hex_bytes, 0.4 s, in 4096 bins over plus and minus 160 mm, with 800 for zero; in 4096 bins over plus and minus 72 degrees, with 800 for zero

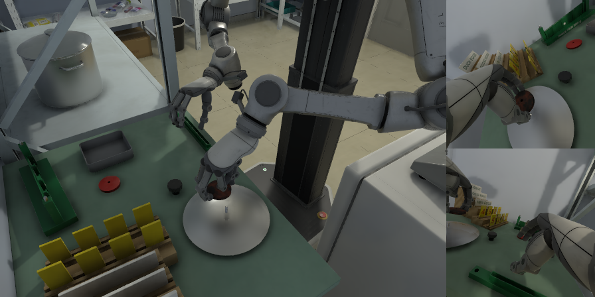R -94 546 726, -17 81 -56, -72 -49 -49, 62, tips 12 12 134, 25 90 136, 6 89 135, -11 90 131. L -13 531 474, -5 100 -3, 77 6 64, 50, tips 13 -16 134, 26 -82 135, 7 -83 135, -11 -46 61. Base. Camera 1476, 0 66 75, 100 0 0

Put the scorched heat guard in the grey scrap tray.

800800800800800800678800800800800800800800800800800800800BF66B071698F84490AA7B8008008008008008008008008008007F47F4800800800
